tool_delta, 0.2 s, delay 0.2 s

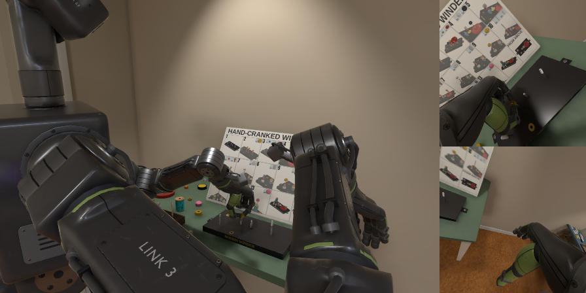R 214 297 440, -1 100 0, 84 1 54, 96, tips 15 -12 123, 21 106 124, 4 106 125, -13 107 122, -28 104 102. L 63 420 775, 0 100 0, -75 0 -66, 4, tips 17 -33 106, 18 -59 108, 7 -45 65, -10 -42 57, -22 -41 52. Base. Camera 1264, 0 24 97, 100 1 0

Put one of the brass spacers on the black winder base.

Rt500500500i500500500r500500500l500500500 L500501510500500500496t501498499i501504498m500500500r500500500l501501501 B500500500
